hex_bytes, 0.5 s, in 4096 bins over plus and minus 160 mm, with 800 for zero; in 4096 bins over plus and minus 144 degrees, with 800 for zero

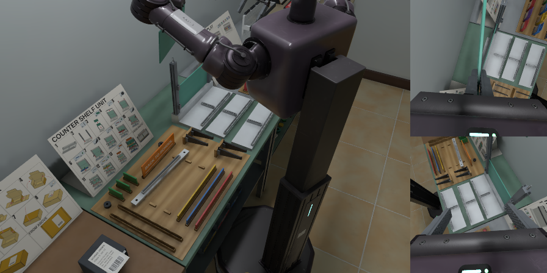R 202 669 1529, -48 77 -43, -67 0 75, 110. L -136 601 1342, 2 92 38, 95 9 -29, 5. Base. Camera 1137, 0 69 72, 100 0 0

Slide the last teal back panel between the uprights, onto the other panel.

7F38017F9800802800000CCAA199977A77DC875FFF800800800
